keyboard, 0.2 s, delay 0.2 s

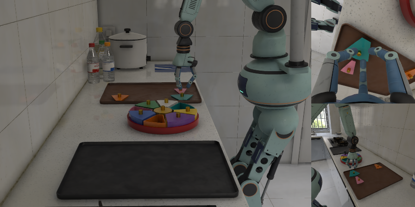R 118 437 1639, 0 100 -1, -100 0 1, 30, tips 0 -23 146, 20 12 147, -20 12 146. Base. Camera 514, 0 30 95, 100 1 0

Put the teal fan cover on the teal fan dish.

> f1 w2
